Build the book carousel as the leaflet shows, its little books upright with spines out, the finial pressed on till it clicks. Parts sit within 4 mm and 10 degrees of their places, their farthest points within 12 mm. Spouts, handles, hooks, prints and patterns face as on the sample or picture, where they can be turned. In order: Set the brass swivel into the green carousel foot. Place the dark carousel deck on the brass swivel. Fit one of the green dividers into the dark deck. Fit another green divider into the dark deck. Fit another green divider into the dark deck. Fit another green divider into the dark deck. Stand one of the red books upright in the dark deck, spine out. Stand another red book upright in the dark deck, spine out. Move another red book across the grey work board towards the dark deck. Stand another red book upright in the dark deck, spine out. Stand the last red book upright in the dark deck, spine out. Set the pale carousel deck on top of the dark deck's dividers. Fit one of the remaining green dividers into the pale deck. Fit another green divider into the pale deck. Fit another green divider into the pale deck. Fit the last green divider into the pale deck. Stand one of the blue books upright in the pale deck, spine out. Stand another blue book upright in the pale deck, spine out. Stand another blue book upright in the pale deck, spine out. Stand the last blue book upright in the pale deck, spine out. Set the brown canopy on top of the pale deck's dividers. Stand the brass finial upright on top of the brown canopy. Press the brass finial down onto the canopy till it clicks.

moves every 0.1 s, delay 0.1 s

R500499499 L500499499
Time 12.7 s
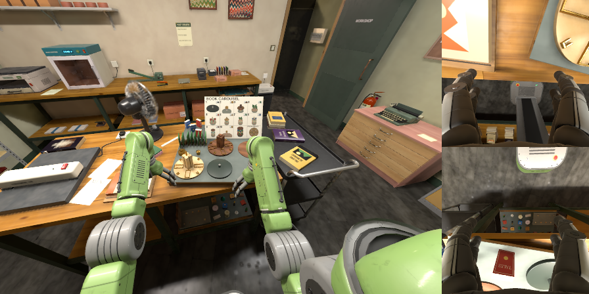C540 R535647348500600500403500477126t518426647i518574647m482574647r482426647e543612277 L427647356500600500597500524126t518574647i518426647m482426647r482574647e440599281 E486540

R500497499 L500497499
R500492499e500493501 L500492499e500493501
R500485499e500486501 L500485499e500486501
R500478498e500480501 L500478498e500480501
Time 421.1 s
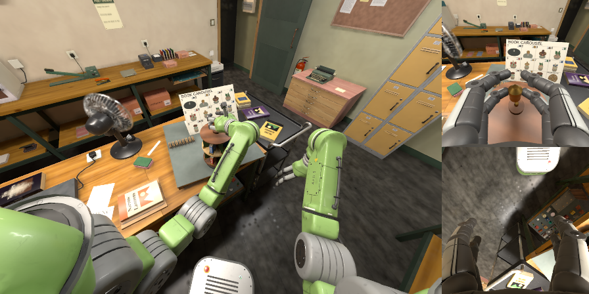C548 R581644326500600500402500518126t518426647i518574647m482574647r482426647e558608257 L496606390457536583589500546015t518516646i518485647m482482647r482518647e482625286 E510548

L500506499
L499507499m500512496r500487496
L499504499m500512495
Lm500513495r500486495
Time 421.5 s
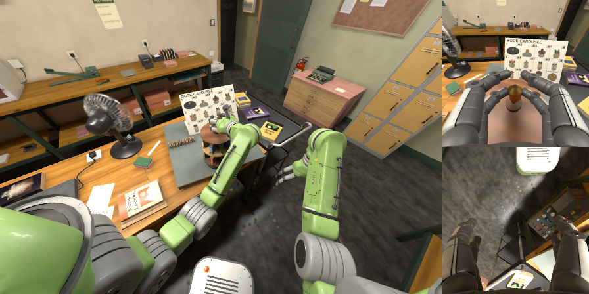C548 R581644326500600500402500518126t518426647i518574647m482574647r482426647e559608257 L496609390457536583589500546015t518516646i518485647m482482647r482518647e482625286 E510548

hold
hold
L498500498m500514495r500485495
hold
Lr500484494
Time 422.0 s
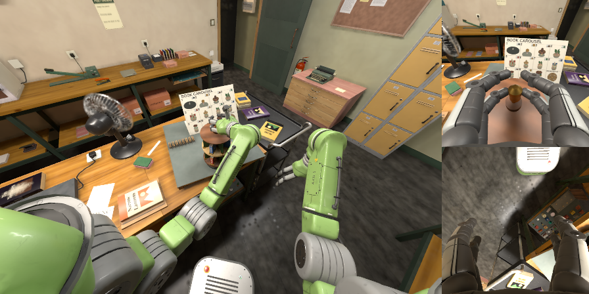C548 R581644326500600500402500518126t518426647i518574647m482574647r482426647e559608257 L496609390457536583589500546015t518516646i518485647m482482647r482518647e482626285 E510548

Lm500515495
hold
Lm500516494r500483494
L499499499
hold
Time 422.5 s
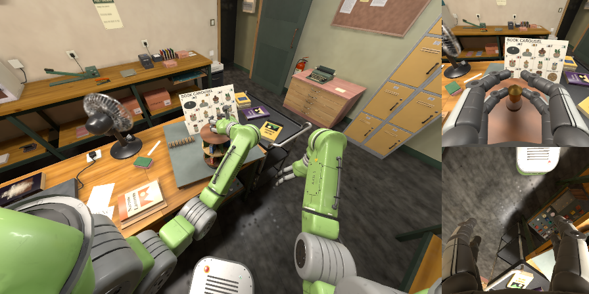C548 R581644326500600500402500518126t518426647i518574647m482574647r482426647e559608257 L496609390457536583589500546015t518516646i518485647m482482647r482518647e482626285 E510548

Lm500517494r500482493
hold
Lm500518493
Lr500481493
L499500498501500501500
L499501498503500502500m500519493r500481492
L499503497505500503500
L499504497507500503500r500480492
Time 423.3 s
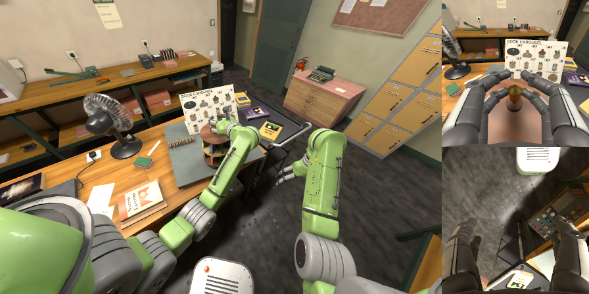C548 R581644326500600500402500518126t518426647i518574647m482574647r482426647e559608257 L496610390456532584589500546015t518516646i518485647m482482647r482518647e481627284 E510548

L499503497507500503500m500520492
L499502497506500502500
Lm500521492
Lr500479492
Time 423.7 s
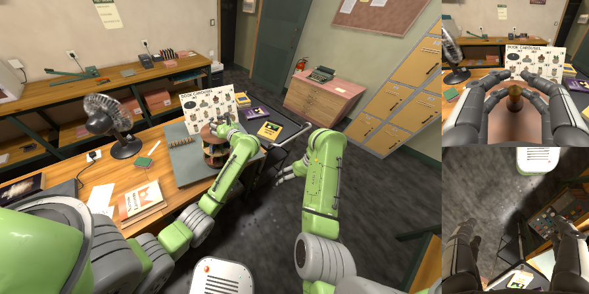C548 R581644326500600500402500518126t518426647i518574647m482574647r482426647e559608257 L496611389455524586589499546015t518516646i518485647m482482647r482517647e480630282 E510548

hold
Lm500522491r500479491
Lr500478491
hold
Lm500523491
hold
Lm500523490r500477490
L499500498501500501500
L499501498m500524490
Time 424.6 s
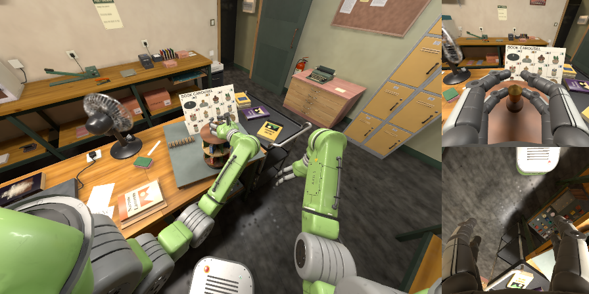C548 R581644326500600500402500518126t518426647i518574647m482574647r482426647e559608257 L496611389455523586589500546015t518516646i518485647m482482647r482518647e480630281 E510548

L499503498
L499503499r500476490
L499504499m500525489
L499503499r500476489
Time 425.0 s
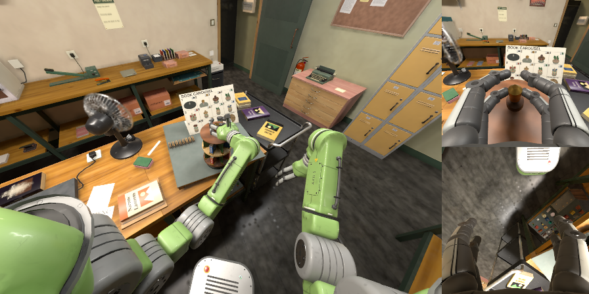C548 R581644326500600500402500518126t518426647i518574647m482574647r482426647e559608257 L496612389455522587589500546015t518516646i518485647m482482647r482518647e479631281 E510548

L499504499r500475489
L499503499
R499499499 Lm500526489
L499500498
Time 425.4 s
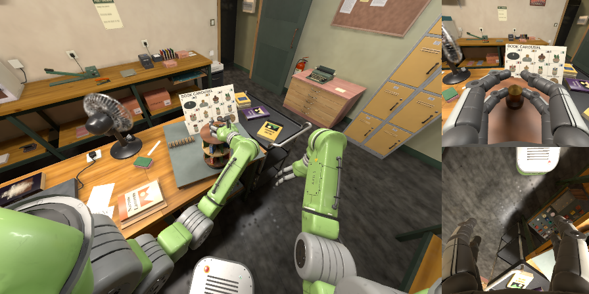C548 R581644326500600500402500518126t518426647i518574647m482574647r482426647e559608257 L496614389455523586589500546015t518516646i518485647m482483647r482518647e479631280 E510548

Lm500526488r500474488
Lm500526488
hold
Lm500527488
Lr500473488
Lt500506500i500494500m500521489r500479489
Lt500511500i500489500m500515490r500485490
Lm500514491r500486491
Lt500505500m500512492r500487492
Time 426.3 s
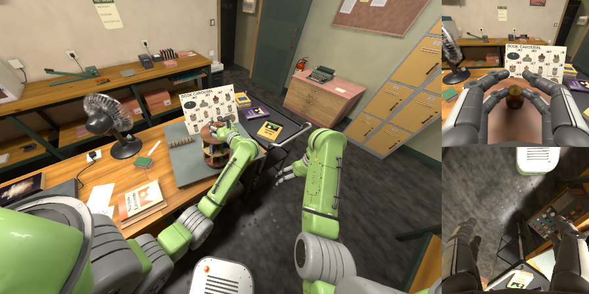C548 R581644326500600500402500518126t518426647i518574647m482574647r482426647e559608257 L496614389455523587589500546029t518523646i518478647m482483645r482518645e479631280 E510548

Lm500511494r500489494
L499499498m500509496r500490495
L499496498499500499500m500508497r500491496
L499490498496500498500m500506498r500493497
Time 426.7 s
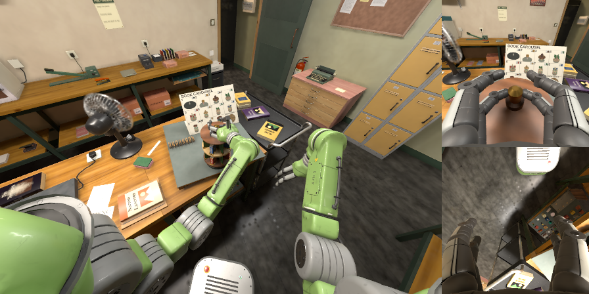C548 R581644326500600500402500518126t518426647i518574647m482574647r482426647e559608257 L496614389455523586589500546036t518526647i518474647m482482643r482519643e479631280 E510548

L499488497492500496500m500505499r500494498
L500491497487501493500m500503499r500495499
L500494497484501492500m500502500r500496500
L500495497483501492500m500501501r500498501
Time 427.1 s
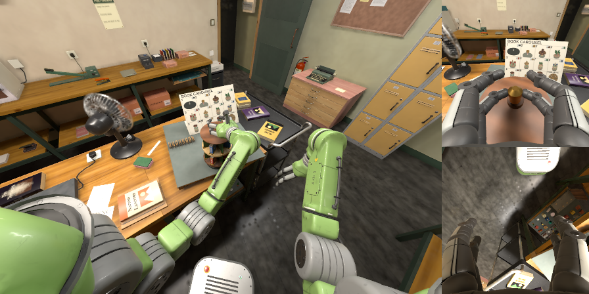C548 R581644326500600500402500518126t518426647i518574647m482574647r482426647e559608257 L496611389458538582589500545036t518526647i518474647m482481644r482519644e481625285 E510548

L500496498483500491500m500500501r500499501
L500496498483500491500m500499501r500501501
L500496498482501491500m500498501r500502501
L499496498482501491500m500497501r500503501
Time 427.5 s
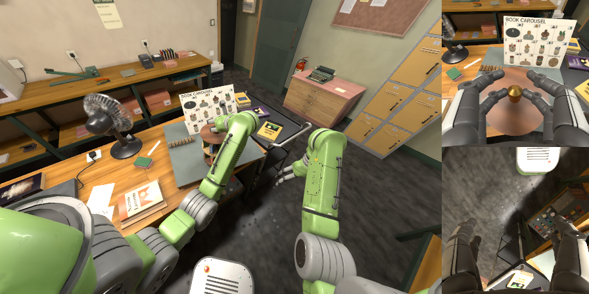C548 R581644326500600500402500518126t518426647i518574647m482574647r482426647e559608257 L497611388465562570589500545036t518526647i518474647m482480646r482520645e483616293 E510548

L499496498483500491500m500496501r500504501
L499497497483500491500m500496501r500505501
L499497498482501491500
L499497498482501491500m500498500
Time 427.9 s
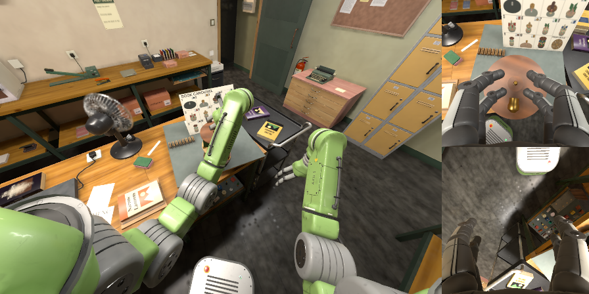C548 R581644326500600500402500518126t518426647i518574647m482574647r482426647e559608257 L497610387474582552590500544036t518526647i518474647m482476647r482524646e482604301 E510548

L499498498483501491500
L499498498483500491500r500501500
L499498498483500492500e491464516
L499498498485501493500
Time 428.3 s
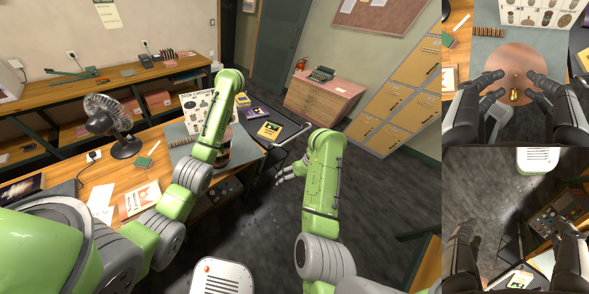C548 R581644326500600500402500518126t518426647i518574647m482574647r482426647e559608256 L497610386486595529590500543036t518526647i518474647m482474647r482526647e479590308 E510548

L499500498489501494500e493475510
L499504498492500495500
L499505498
L499503498498500499500
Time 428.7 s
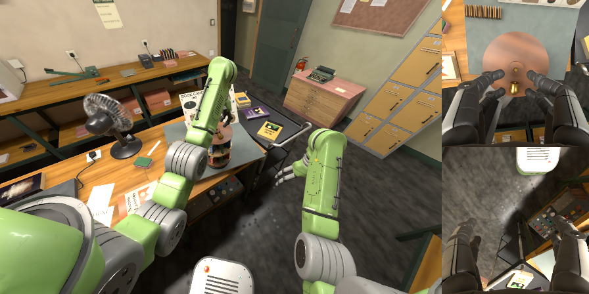C548 R581644326500600500402500518126t518426647i518574647m482574647r482426647e559608256 L498611385493599514590500543036t518526647i518474647m482474647r482526647e477583311 E510548

hold
L499499499
hold
hold
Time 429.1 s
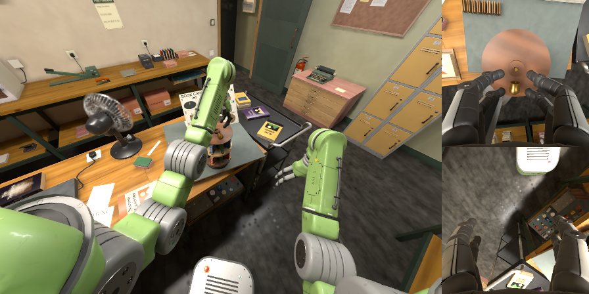C548 R581644326500600500402500518126t518426647i518574647m482574647r482426647e559608256 L498612385494599513591500543036t518526647i518474647m482474647r482526647e477583311 E510548

hold
L500500497504500501500
L500500496508500503500e503511489
L501500494512501505500e504515483
L502500493514501507500
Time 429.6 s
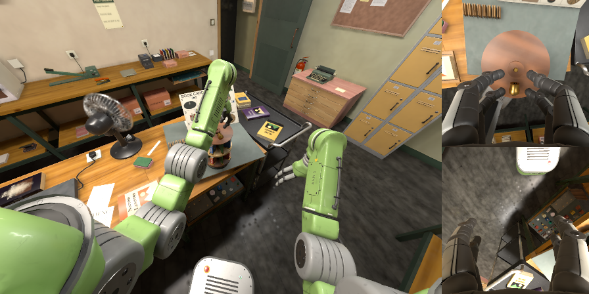C548 R581644326500600500402500518126t518426647i518574647m482574647r482426647e559608256 L498612385491598520591499542036t518526647i518474647m482474647r482526647e478587306 E510548

L502501493516500508500
L501500493517500508500
L501501493517501508500
L501501494517501507500
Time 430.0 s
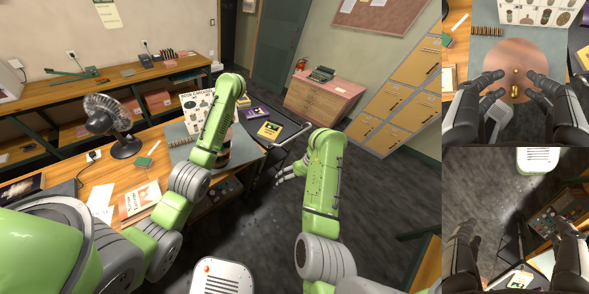C548 R581643326500600500402500518126t518426647i518574647m482574647r482426647e559607257 L498612383481588543591499541036t518526647i518474647m482474647r482526647e479599297 E510548

L501501494518500507500
L502502493518500508500
L502502493517501508500
L501502494517501508500
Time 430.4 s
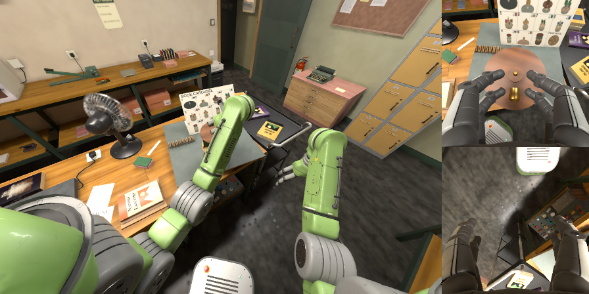C548 R581644326500600500402500518126t518426647i518574647m482574647r482426647e559607257 L499612381473572564592499540036t518526647i518474647m482474647r482526647e480611287 E510548

L501501494517500508500
L501502494517500508500
L501502494518501508500
L501502494518501507500
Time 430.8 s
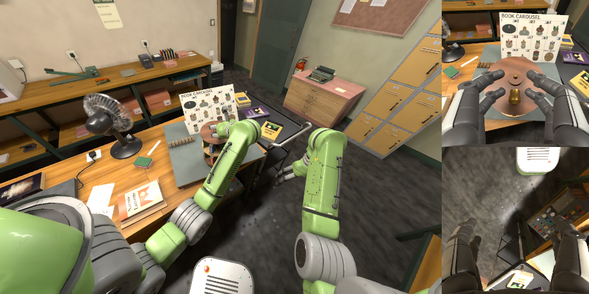C548 R581644326500600500402500518126t518426647i518574647m482574647r482426647e559607257 L500612380467553578592499539036t518526647i518474647m482474647r482526647e478619280 E510548

L501502494517500507500
L501502494517500508500
L501502495518501508500
L501503495518501507500
